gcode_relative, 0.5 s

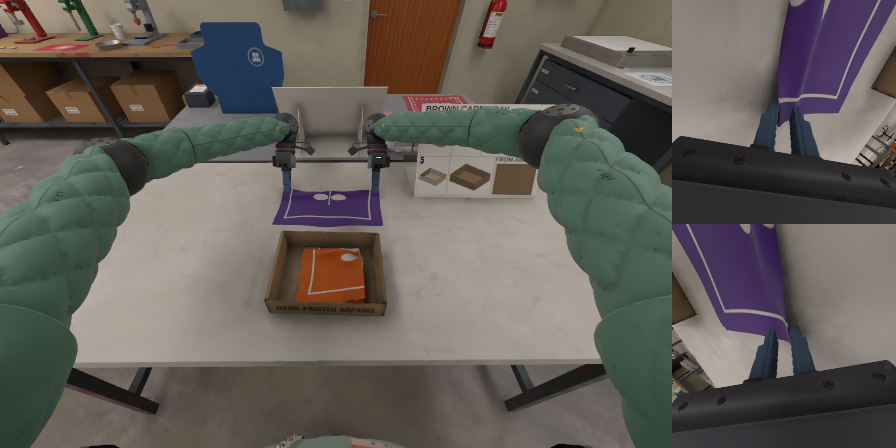R 874 -138 21, -56 1 -83, 83 -1 -56, 16. L 876 171 22, -56 1 -83, -83 1 56, 16. Base. Head 0 45. Camera 149 0 589, 70 0 -71, 0 -100 0

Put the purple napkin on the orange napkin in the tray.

T1 G91 G1 X12.5 Y0.3 Z19.9 A0.0 B0.2 C0.0 S28.1
T2 G91 G1 X13.3 Y-0.3 Z20.1 A0.0 B0.1 C0.0 S28.1
